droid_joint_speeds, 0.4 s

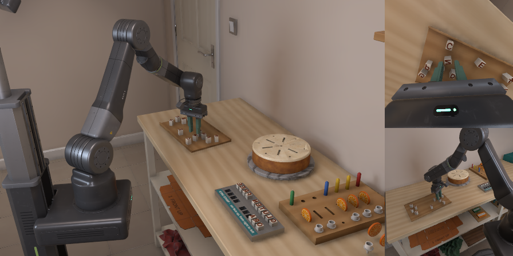R joints -53 45 79 0 56 2, 436 394 61, 0 0 -100, -79 62 0, 27. Torso joints 466. Base. Camera 340 -1179 802, 5 91 -42, 100 -7 -4

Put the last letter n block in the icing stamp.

[0.01, 0.03, 0.01, 0.00, -0.04, 0.00, 0.75, 0.000, 0.000, 0.000, 0.000]
